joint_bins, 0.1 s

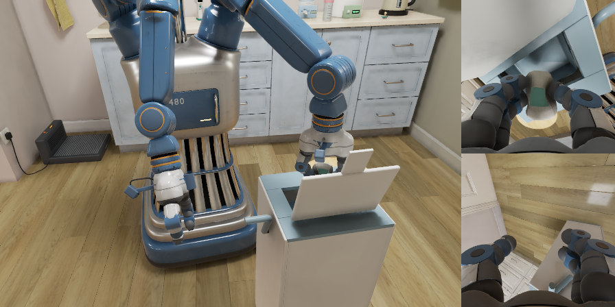R joints -26 82 -37 83 123 13 87, 626 -77 573, 51 8 -86, -86 14 -50, 60, tips 0 -42 116, 15 41 117, -15 41 117. L joints -20 85 -66 69 59 53 20, 592 246 621, 4 4 -100, -54 -84 -5, 28, tips 0 26 116, 15 -23 117, -16 -25 118. Torso joints 18. Camera 1108 -65 1026, -84 17 -52, 22 98 -3

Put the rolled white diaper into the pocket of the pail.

128 128 128 128 128 128 128 133 128 128 128 128 128 128 128 128 128 128 133 129 128 129 121 128 28 128 128 128 128 128 128 128 128 128 128
